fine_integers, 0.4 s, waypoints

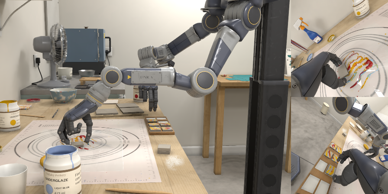R 398 83 936, 0 0 -100, 0 100 0, 46, tips 15 17 124, 24 77 125, 7 77 125, -10 41 66, -21 39 60. L 662 360 884, 0 0 -100, -98 -20 0, 47, tips 15 -15 124, 24 -77 125, 6 -77 125, -10 -40 66, -21 -39 60. Base. Camera 486 1407 1206, -5 -98 -17, -100 5 0
39832,8343,93632,13,31408,-25,4553,1500,1661,12429,2403,7689,12532,656,7739,12521,-972,4063,6588,-2103,3880,5999,66200,36036,88352,24302,-19890,-9,4701,1524,-1535,12449,2401,-7735,12534,623,-7736,12505,-980,-3996,6575,-2143,-3867,5968,0,0,0

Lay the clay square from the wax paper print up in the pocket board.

39785,8352,93635,9,31407,-24,4528,1517,1731,12434,2398,7668,12533,653,7746,12517,-976,4069,6586,-2081,3870,6003,66258,35981,87394,24323,-19907,18,3839,1524,-2135,12449,2403,-7186,12534,623,-7193,12498,-985,-3992,6566,-2121,-3864,5977,-5,9,-1
